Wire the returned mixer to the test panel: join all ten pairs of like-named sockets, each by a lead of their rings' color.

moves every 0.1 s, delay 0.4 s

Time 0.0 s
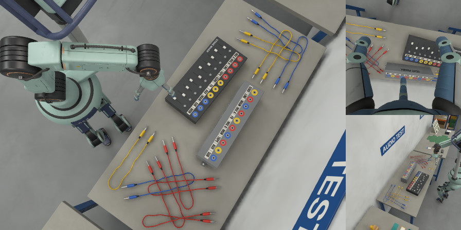C578 R481742331499600499581501559142t500418647i571541647m429541647e395665326

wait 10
B503502504
B509507513
B517515525
B525522537
B533529547
B537533554
B539535557
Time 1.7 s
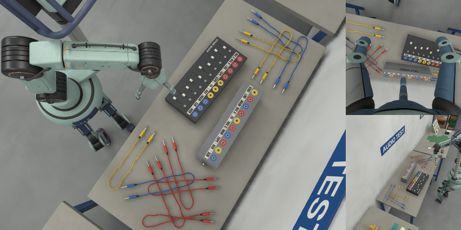C578 R483741333500600499579501561142t500418647i571541647m429541647e397665326

B539535558
B537534556
B533530550
B527524541
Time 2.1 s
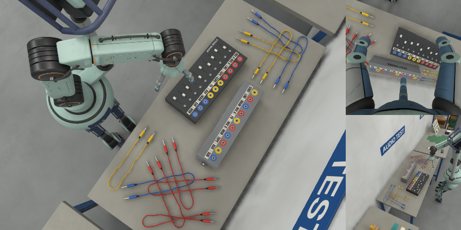C578 R501742345499600499569501572142t500418647i571541647m429541647e415665325

B520518530
B512510518
hold
hold
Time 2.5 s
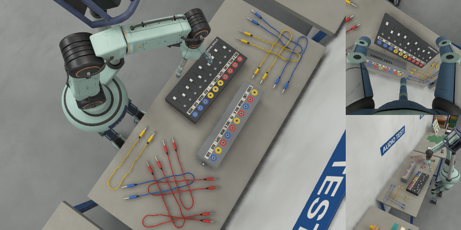C578 R518742361499600499557501582142t500418647i571541647m429541647e437665328

R498487493500500500500t500502500i498499500m502499500 B500500500
R502477485499499501500t500512500i490494500m510494500
R505483467499498503500i490494500m510494500
R504495449498497505500t500510499i491495499m509495499
